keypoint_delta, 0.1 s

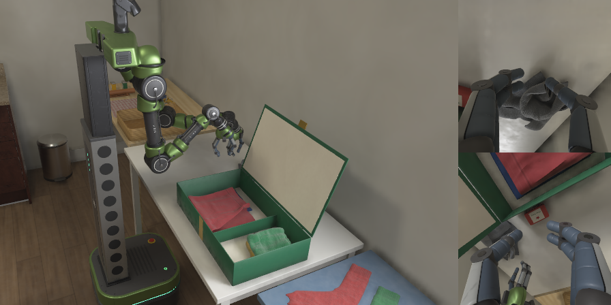R 18 966 1806, 1 100 1, -100 1 -8, 39, tips 0 -28 146, 12 27 147, -12 27 147. L 87 1095 2066, 0 100 0, 70 0 71, 34, tips 0 26 145, 12 -25 146, -12 -25 146. Base. Camera 1185, 2 47 88, 100 -5 0

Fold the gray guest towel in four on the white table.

R500500500505500500496500499i500500500m500500500 L510507491505501503498501497t500500500i500500500m500501500 B500500500
